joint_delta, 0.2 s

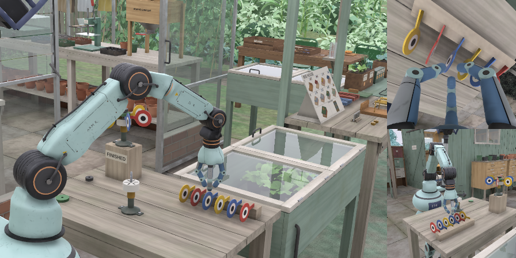R joints 15 37 77 4 55 66, 570 -154 105, 5 1 -100, 11 -99 0, 24, tips 0 -20 146, 18 10 146, -17 10 146. Torso joints 273. Base. Camera -871 -1206 852, 75 59 -29, 63 -78 5

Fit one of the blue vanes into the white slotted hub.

R500503505500490503501t500500500i500500500m500500500 B500500500
